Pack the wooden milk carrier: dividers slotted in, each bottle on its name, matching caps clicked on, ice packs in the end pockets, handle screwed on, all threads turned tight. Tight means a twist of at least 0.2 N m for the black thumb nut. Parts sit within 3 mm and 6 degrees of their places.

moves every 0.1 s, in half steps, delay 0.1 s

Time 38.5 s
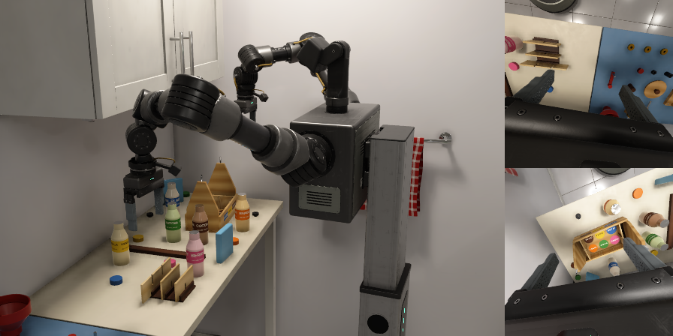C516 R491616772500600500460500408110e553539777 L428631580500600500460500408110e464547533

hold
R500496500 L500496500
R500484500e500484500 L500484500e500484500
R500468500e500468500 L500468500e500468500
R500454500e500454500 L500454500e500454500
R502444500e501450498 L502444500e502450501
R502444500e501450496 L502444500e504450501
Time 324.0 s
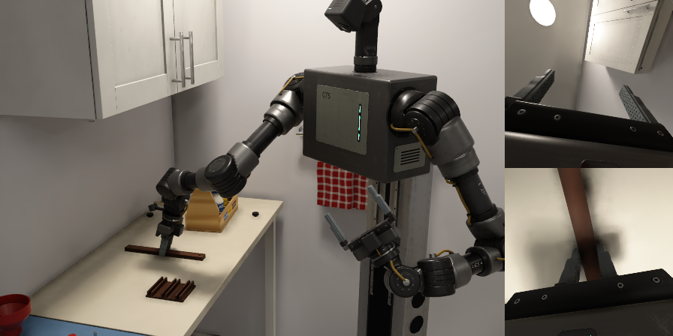C516 R418705693476597508531500595027e476620643 L551609555447423536423562518110e649648565

Re539558528
Re539556534
Re536552539
Re535550543
Re533546546
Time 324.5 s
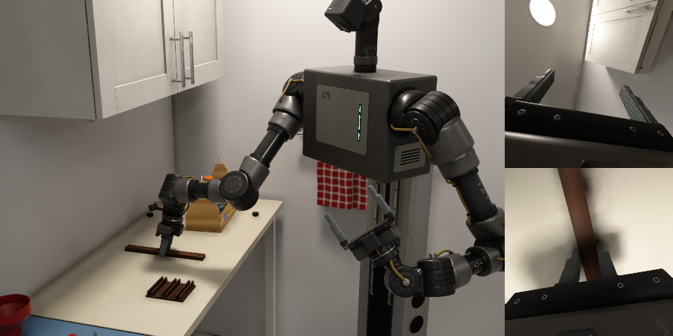C516 R418705693476597508531500595027e485634650 L551609555447423536423562518110e649648565

Re532544550
Re529542555
Re528540557
Re522530550
hold
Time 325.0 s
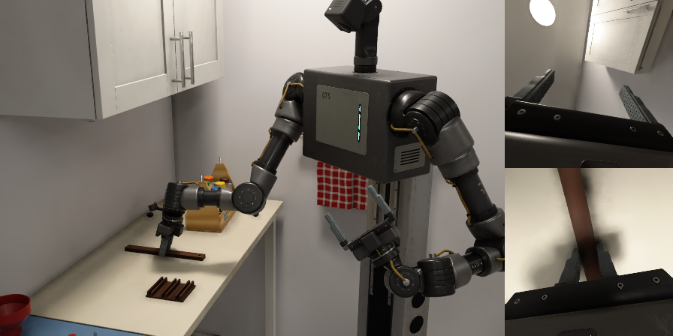C516 R418705693476597508531500595027e493645662 L551609555447423536423562518110e649648565

hold
hold
hold
R500490500
R497480497500496500500
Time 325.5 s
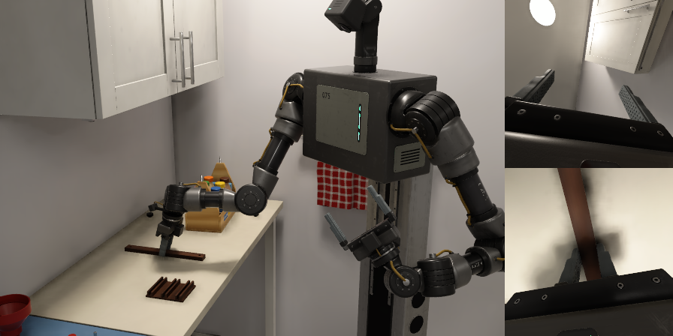C516 R418705693475597508531500595027e495647666 L551609555447423536423562518110e649648565

R478474474500486500500
R457478448500474498500e470482495
R443484429500464500500e466476487
R440490428500460500500e469474482
R444490427500458500500e471474480
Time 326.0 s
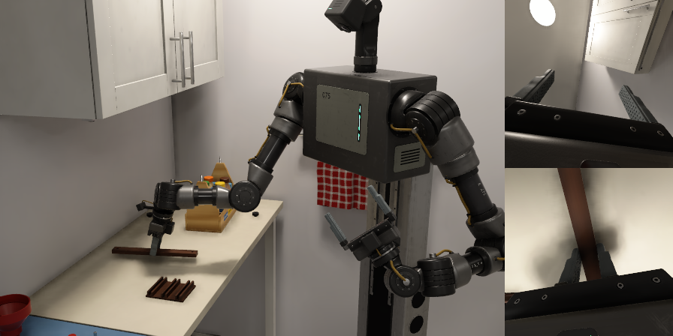C516 R410700683475597503512500599027e490644665 L551609555447423536423562518110e649648565

R447490430500458500500
R451490431499458502500
R454488433499458502500
R460484431498458500500
R460482433500458500500
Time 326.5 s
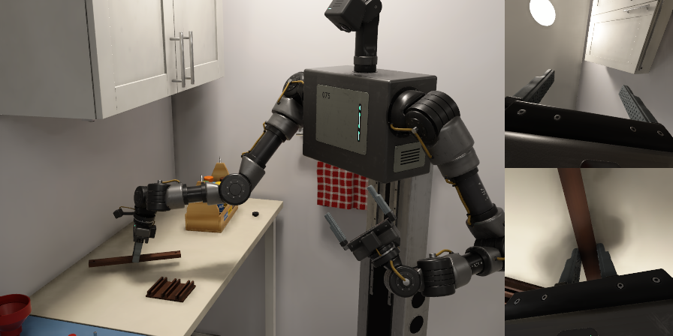C516 R397698666475597494476499597027e482637661 L551609555447423536423562518110e649648565

R464480434498458500500
R469478435498458500500
R475472436498458500500
R477470437500458502500
R482466439500458502500
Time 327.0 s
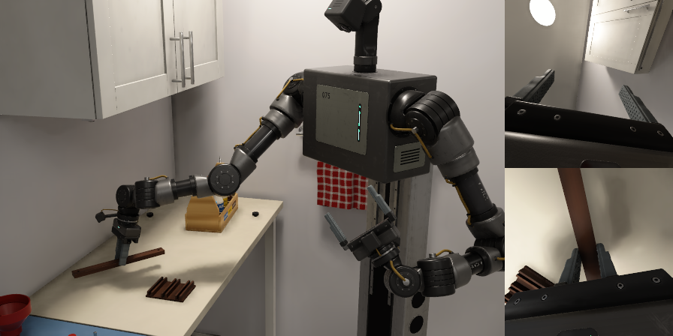C516 R389692649479597486443500582027e474628658 L551609555447423536423562518110e649648565

R486464438500458500500
R490458439498458500500
R494456440498458500500
R501452442498458500500e490480490
R505448441500458500500e490480490
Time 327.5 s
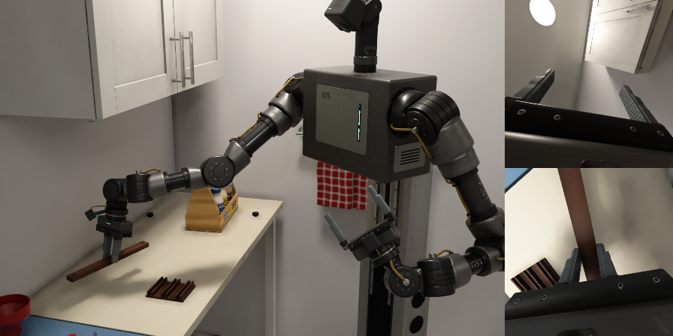C516 R387683634485597479418500557027e468620655 L551609555447423536423562518110e649648565

R510446444500458500500
R512444446500460500500
R517440449498460499500
R523436448500458498500
R527432449500458500500
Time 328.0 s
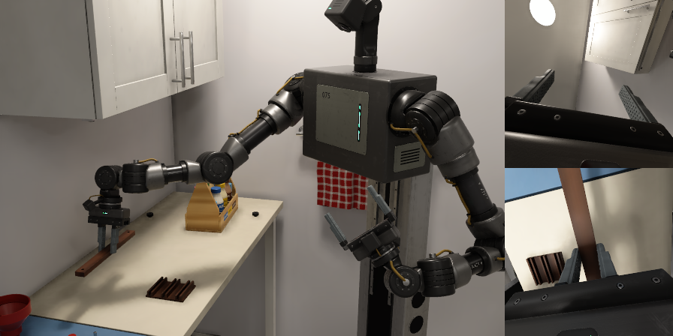C516 R389671622493597476404499527027e467616651 L551609555447423536423562518110e649648565

R530432452500460500500
R527438459500468498500
R523446466500474498500
R517462476500482500500
R513478485498488500500
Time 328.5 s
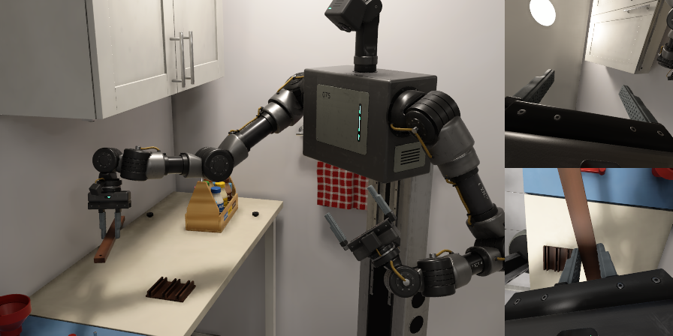C516 R396655610501597475400500496027e466612648 L551609555447423536423562518110e649648565

R506488492
R502496500500498498500
hold
hold
R500498500
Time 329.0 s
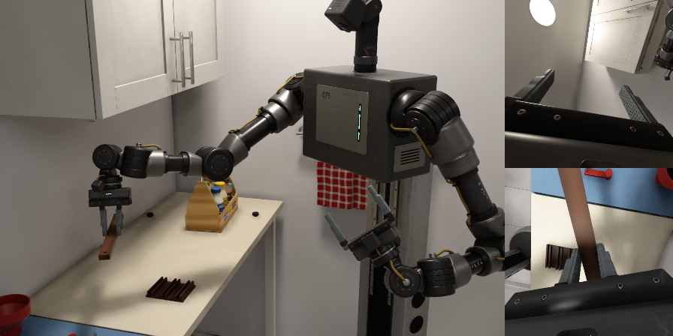C516 R397652608503597474400500491027e466611647 L551609555447423536423562518110e649648565

B500500498
B500500492
B500500483
B500500473
R497500505 B500500464
B500500455
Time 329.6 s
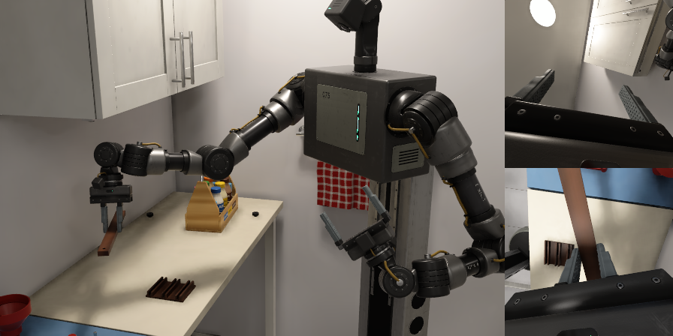C516 R396652614502597475400500494027e467611652 L548609556448423538424562520110e646648562

R499500504 L499500502 B500500448
B500500440
B501500433
R500498502 B501500428
L499498502 B501500424
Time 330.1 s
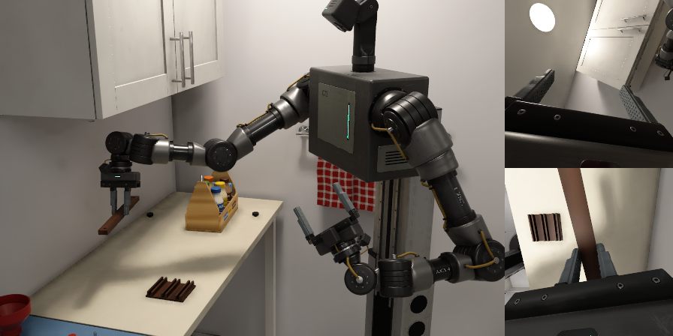C516 R394652654496597475401500514027e470611675 L531609566457423548429562535110e629648552

R501500504 B501500419
B501500416
B501500413
B501500413
B501500413
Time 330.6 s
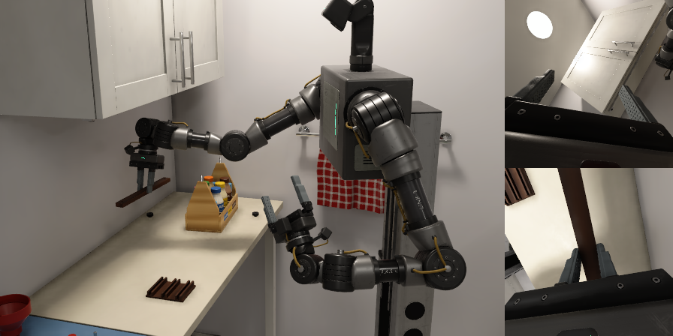C516 R405652709489597477409500542027e484612707 L510609585472423558442562554110e601648544

B501500414
B501500415
B501500420
B501501424
B501501429
